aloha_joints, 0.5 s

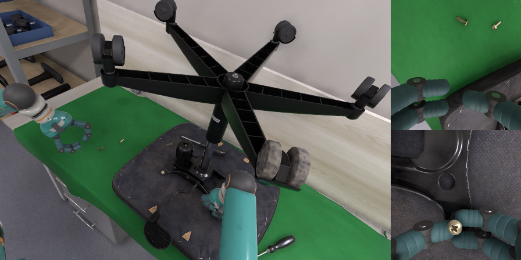R joints 86 86 -54 87 98 -78 104, 573 -392 69, 13 15 -98, 14 -98 -13, 0, tips 0 -8 129, 12 8 130, -12 3 129. L joints 73 53 -23 132 -113 97 58, 470 94 124, 36 -37 -86, 87 -20 45, 12, tips 0 15 129, 12 -14 130, -12 -14 131. Torso joints 352. Camera 204 -435 747, 65 30 -69, 54 -83 15
[1.280, 0.918, -0.401, 2.310, -1.967, 1.702, 1.020, 0.10, 0.000, 0.015, 0.129, 0.012, -0.014, 0.130, -0.012, -0.014, 0.131, 1.494, 1.506, -0.945, 1.520, 1.707, -1.370, 1.822, 0.00, 0.000, -0.008, 0.129, 0.012, 0.008, 0.130, -0.012, 0.003, 0.129, 0.352]

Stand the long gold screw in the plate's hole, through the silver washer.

[1.281, 0.917, -0.401, 2.310, -1.967, 1.702, 1.020, 0.09, 0.000, 0.015, 0.129, 0.012, -0.013, 0.131, -0.012, -0.014, 0.131, 1.493, 1.505, -0.946, 1.520, 1.706, -1.369, 1.821, 0.25, 0.000, -0.025, 0.129, 0.012, 0.024, 0.130, -0.012, 0.024, 0.130, 0.352]
